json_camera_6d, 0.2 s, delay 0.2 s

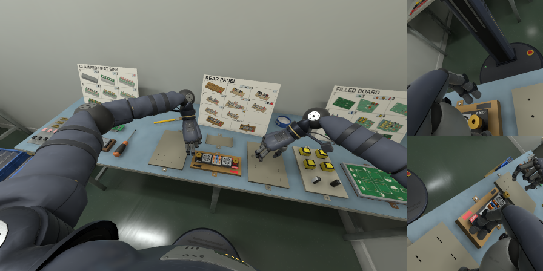R 276 92 583, 0 66 75, -99 11 -9, 50, tips 15 14 125, 24 79 125, 6 79 125, -10 40 66, -21 39 60. L -65 54 635, 0 65 76, -21 -74 64, 50, tips 15 -15 124, 24 -79 125, 6 -79 125, -10 -40 66, -22 -39 60. Base. Camera 1427, 0 -66 -76
{"right": {"position": [0.276, 0.092, 0.583], "rotation": [0.140, 0.747, -0.650, -0.990, 0.108, -0.089], "gripper": 0.050, "thumb": [0.015, 0.014, 0.125], "index": [0.024, 0.079, 0.125], "middle": [0.006, 0.079, 0.125], "ring": [-0.010, 0.040, 0.066], "little": [-0.021, 0.039, 0.060]}, "left": {"position": [-0.065, 0.054, 0.635], "rotation": [-0.977, 0.160, -0.138, -0.211, -0.741, 0.637], "gripper": 0.050, "thumb": [0.015, -0.015, 0.124], "index": [0.024, -0.079, 0.125], "middle": [0.006, -0.079, 0.125], "ring": [-0.010, -0.040, 0.066], "little": [-0.022, -0.039, 0.060]}, "base": [0.000, 0.000, 0.000]}

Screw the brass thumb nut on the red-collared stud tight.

{"right": {"position": [0.276, 0.093, 0.583], "rotation": [0.140, 0.747, -0.649, -0.990, 0.108, -0.089], "gripper": 0.049, "thumb": [0.015, 0.014, 0.125], "index": [0.024, 0.079, 0.125], "middle": [0.006, 0.079, 0.125], "ring": [-0.010, 0.040, 0.065], "little": [-0.021, 0.039, 0.060]}, "left": {"position": [-0.112, 0.038, 0.630], "rotation": [-0.697, 0.539, -0.472, -0.717, -0.527, 0.457], "gripper": 0.049, "thumb": [0.015, -0.014, 0.124], "index": [0.024, -0.080, 0.125], "middle": [0.006, -0.079, 0.125], "ring": [-0.010, -0.041, 0.066], "little": [-0.021, -0.039, 0.059]}, "base": [0.000, 0.000, 0.000]}
